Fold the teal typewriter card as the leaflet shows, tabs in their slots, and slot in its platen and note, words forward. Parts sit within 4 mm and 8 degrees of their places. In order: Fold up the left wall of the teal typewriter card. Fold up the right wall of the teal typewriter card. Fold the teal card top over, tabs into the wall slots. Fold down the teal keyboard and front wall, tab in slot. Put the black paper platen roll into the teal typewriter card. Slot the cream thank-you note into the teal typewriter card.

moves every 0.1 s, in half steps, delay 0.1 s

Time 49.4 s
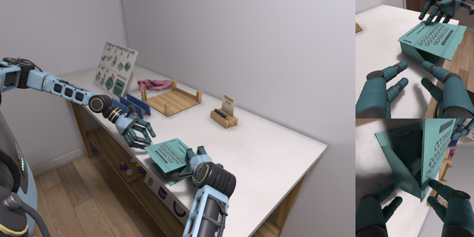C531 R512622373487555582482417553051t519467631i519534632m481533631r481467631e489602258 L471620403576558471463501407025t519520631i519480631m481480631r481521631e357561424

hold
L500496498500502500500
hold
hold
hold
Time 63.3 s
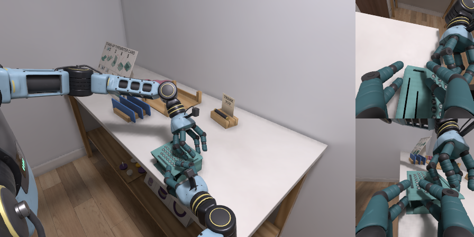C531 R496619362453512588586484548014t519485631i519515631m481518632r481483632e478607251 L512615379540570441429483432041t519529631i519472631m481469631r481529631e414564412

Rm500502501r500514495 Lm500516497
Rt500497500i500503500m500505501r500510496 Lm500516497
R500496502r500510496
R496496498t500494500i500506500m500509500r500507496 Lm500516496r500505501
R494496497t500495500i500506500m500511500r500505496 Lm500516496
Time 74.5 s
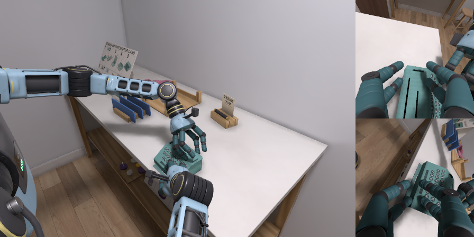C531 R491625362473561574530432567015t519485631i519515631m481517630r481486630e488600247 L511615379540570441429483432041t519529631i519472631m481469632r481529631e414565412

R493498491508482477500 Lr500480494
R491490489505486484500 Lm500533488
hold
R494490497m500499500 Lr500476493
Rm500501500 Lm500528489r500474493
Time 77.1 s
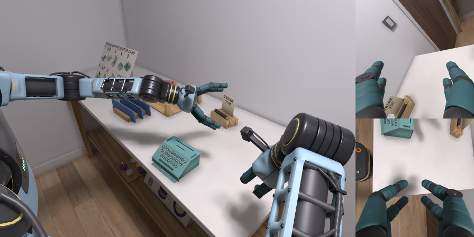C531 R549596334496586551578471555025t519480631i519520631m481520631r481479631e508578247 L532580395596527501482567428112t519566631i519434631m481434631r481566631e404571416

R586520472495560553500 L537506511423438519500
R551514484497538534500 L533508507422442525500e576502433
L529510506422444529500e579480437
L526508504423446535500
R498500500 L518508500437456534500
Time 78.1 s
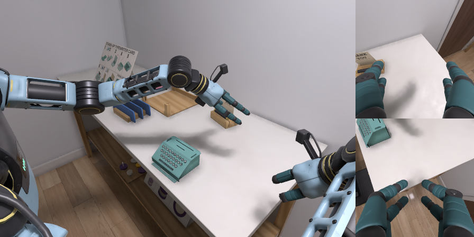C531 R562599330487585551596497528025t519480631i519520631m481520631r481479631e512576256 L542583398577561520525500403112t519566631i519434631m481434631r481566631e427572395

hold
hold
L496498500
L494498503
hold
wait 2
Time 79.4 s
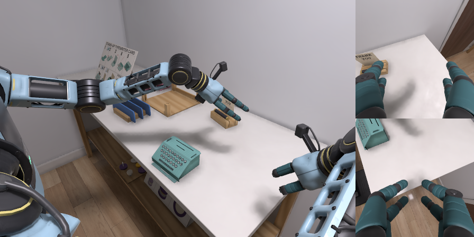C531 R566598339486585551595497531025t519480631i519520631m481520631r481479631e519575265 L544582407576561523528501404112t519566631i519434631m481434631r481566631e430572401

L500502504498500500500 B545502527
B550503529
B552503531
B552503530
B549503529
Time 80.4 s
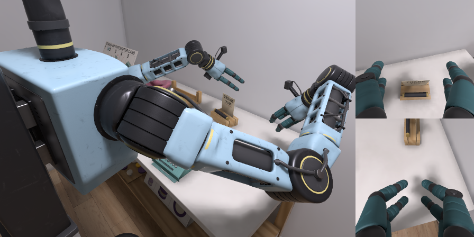C531 R587599399477585548588498547025t519480631i519520631m481520631r481479631e551576315 L553583462571562535544500410112t519566631i519434631m481434631r481566631e440572435

hold
hold
hold
hold
hold
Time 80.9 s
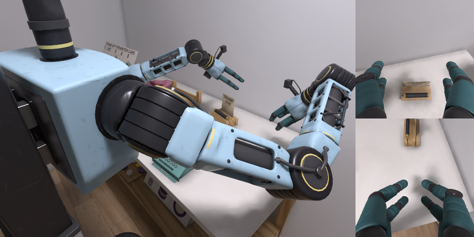C531 R587598399477585548588497547025t519480631i519520631m481520631r481479631e552576317 L553582462571561535545500411112t519566631i519434631m481434631r481566631e441572436

hold
hold
L487542489
L480586482500498500500
L476618476
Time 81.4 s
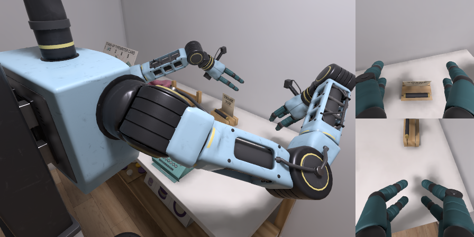C531 R587599400477585548588497547025t519480631i519520631m481520631r481479631e552576317 L552588461570562535545500411112t519566631i519434631m481434631r481566631e439575435

L476620474500496500500
L476606476e473550484
L478586480e477538488
L485554485500498500500e485522493
L491528493
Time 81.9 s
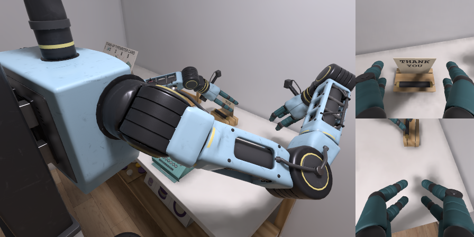C531 R587599400477585548588497547025t519480631i519520631m481520631r481479631e552575317 L548607457570562537547500412112t519566631i519434631m481434631r481566631e434585433

hold
hold
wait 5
L498496500
hold
hold
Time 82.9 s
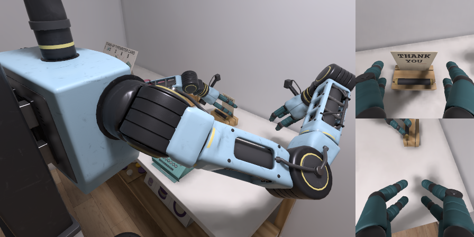C531 R587599400477585548588497547025t519480631i519520631m481520631r481479631e552576317 L548610457569562537547500412112t519566631i519434631m481434631r481566631e434586432

L496498500
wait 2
L502524504t500497501i500504501m500504501r500496501
L506546505t500491503i500512504m500512504r500488504
L506552505t500495500i500505500m500505500r500495500
L502540504t500497499
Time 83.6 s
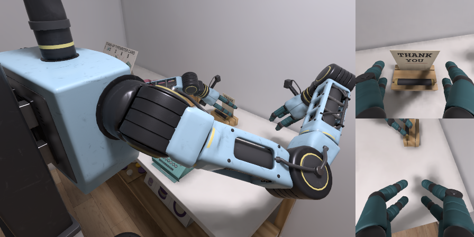C531 R587599400477585548588497547025t519480631i519520631m481520631r481479631e552576317 L549614458569562537547500412105t519561633i519440633m481440633r481560633e434587431

L498522502t500499499i500499498m500499498r500501498
Lt500497501i500504501m500504501r500497501
Lt500487502i500519503m500519503r500481503
Lt500497500i500504501m500504501r500496501
L498498498t500492501i500513502m500514502r500486502
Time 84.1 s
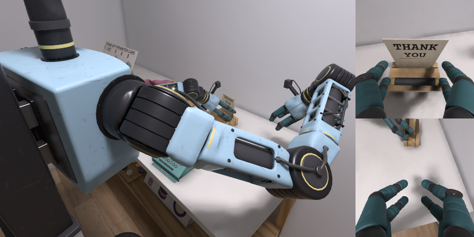C531 R587599400477585548588497547025t519480631i519520631m481520631r481479631e552576317 L549618458569562537547500412088t519553633i519449634m481445633r481555633e434588430

Lt500486501i500523500m500529501r500471501
Lt500478501i500534498m500539499r500461499
Li500528497
Lt500492500i500514498m500535499r500465499
Lt500519497i500470497m500500497r500500497
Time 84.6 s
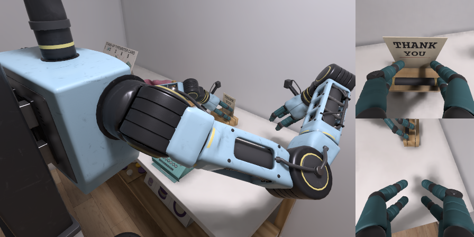C531 R587599400477585548588497547025t519480631i519520631m481520631r481479631e552576317 L549618458569562537547500412036t519533634i519480633m481447633r481553633e435588430

Li500466499
Li500470498m500501497r500499497
hold
hold
Lm500504500r500496500
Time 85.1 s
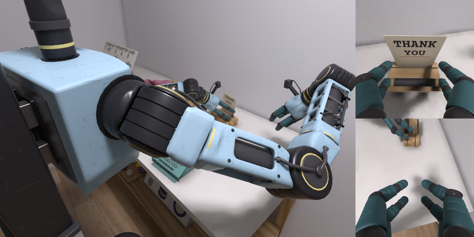C531 R587599400477585548588497547025t519480631i519520631m481520631r481479631e552576317 L549618458569562537547500412087t519552631i519449632m481445630r481555630e435588430

hold
Lm500505501r500495501
hold
Lm500505502r500494502
Lm500506502
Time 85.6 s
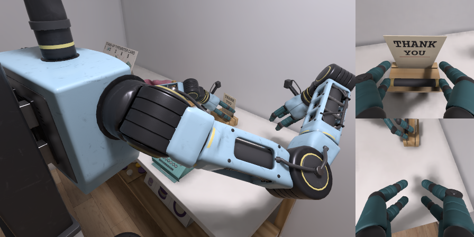C531 R587599400477585548588497547025t519480631i519520631m481520631r481479631e553576317 L549618458569562537547500412089t519553631i519447631m481445629r481555630e435588430

Lr500494502
Lm500507502r500494502
Lm500507502r500493502
hold
Lm500508502r500492501
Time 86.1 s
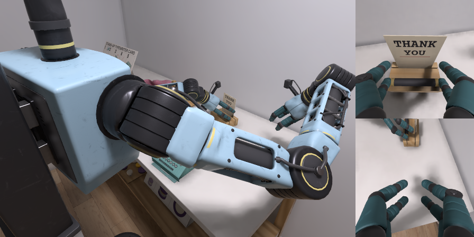C531 R587599400477585548588497547025t519480631i519520631m481520631r481479631e552576317 L549618458569562537547500412089t519553631i519447631m481445631r481555631e435588430

L498494500r500492501
L498486500
L496472498m500509501r500492501
L494458499r500491501
R486498519t500497500i500502500m500502500r500498500 L492448497
R469500555 L490440497m500510501e498482518
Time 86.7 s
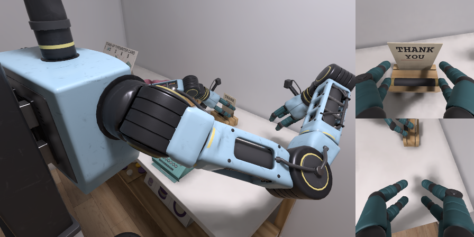C531 R587599400477585548588497547025t519479631i519521631m481521631r481479631e552576318 L549612458569562537547500412089t519553631i519447631m481445631r481555631e434587431

R451500589t500498500i500502500m500502500 L471436488r500490501
R441500610 L442434481
R438498616 L419432491m500510501
R436498616 L411432518
R436498616 L416440555498500502500m500511501r500489501
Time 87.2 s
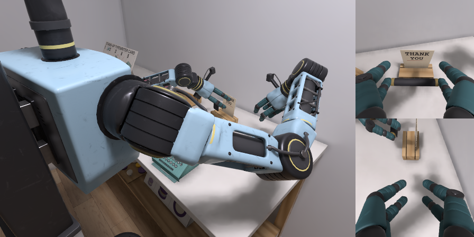C531 R578599418477585547588498547029t519477631i519522631m481522631r481477631e551576329 L540601456570561537547500412089t519553631i519447631m481446631r481554631e429587435

R438500616 L427454587498500504500e448478545
R438500616 L437468608496500504500e453472542
R439500612 L442480617498500504500e457470540
R445498603 L451488601498500504500m500512501r500488502
R449498589 L467492563
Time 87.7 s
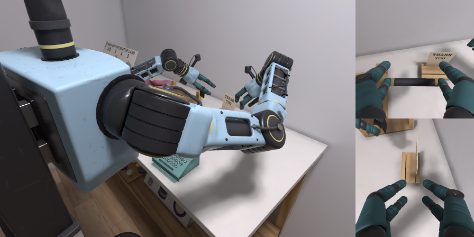C531 R565600442476585547588498547029t519477631i519523631m481523631r481477631e546574347 L526593474568564536547500412089t519553631i519447631m481446631r481554631e418584444

R462498566
R477498538 L495498506m500512501
hold
Lm500512501r500487501
hold
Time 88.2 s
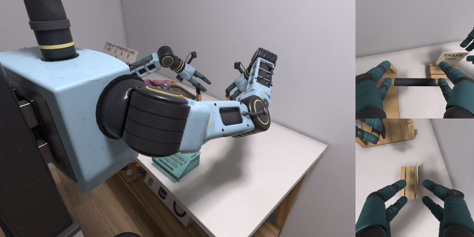C531 R560599452477585548588498547029t519477631i519523631m481523631r481477631e541569358 L524592480568564536547500412089t519553631i519447631m481446631r481554631e415582446

Lr500486501
Lm500513501
hold
R498498496
L500500496r500486501
Lm500514501
hold
Lm500515502r500486502
hold
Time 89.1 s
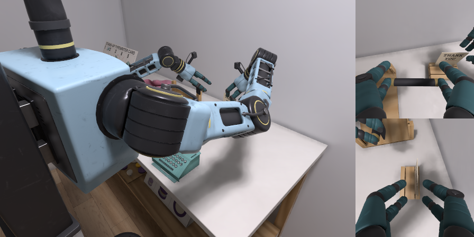C531 R560599452477585548588497547029t519477631i519523631m481523631r481477631e541570358 L524593480568564536547500412089t519553631i519447631m481446631r481554631e415582446

hold
R497508506498500502500t500506500i500495500m500494500r500506500 Lr500485502
R495518516498500504500
R492528527497500506500t500506500i500495500m500494500 Lm500515502
R492528529497500506500t500506500i500495500m500494500r500506500
R492526523t500506500i500495500m500494500r500506500 Lm500516502r500484501
R491520515t500506500i500495500m500494500r500506500
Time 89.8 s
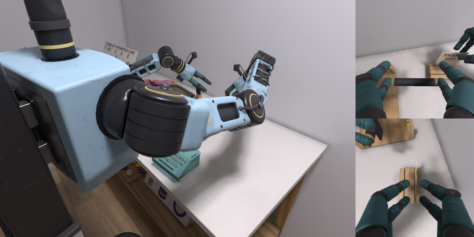C531 R559603456474585546588501547017t519484631i519517631m481516631r481483631e538566363 L524593480567564536547500412089t519553631i519447631m481446631r481554631e415582446

R493512507500500500500i500495500
R496504500t500503499i500497499m500496499r500504499
Rt500500499i500497500m500499500r500501500 Lm500517501
Rt500505500i500496500m500494500r500505500
Lr500484501
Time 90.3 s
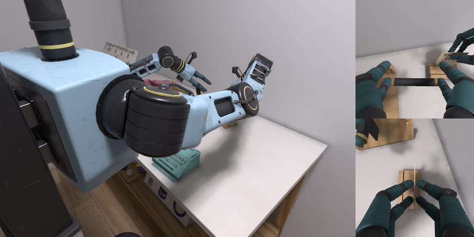C531 R558606458473585546588502547004t519490631i519511631m481510631r481490631e535564366 L524593480568564536547500412089t519553631i519447631m481446631r481554631e415582446

Ri500496500m500495500r500505500 Lm500517501
Rt500501500i500495501m500499500r500501500
Rt500505498i500495498m500492497r500506497 Lm500517501
Rt500513493i500483491m500479489r500519490 Lr500483501
Rt500521487i500472481m500469479r500530480
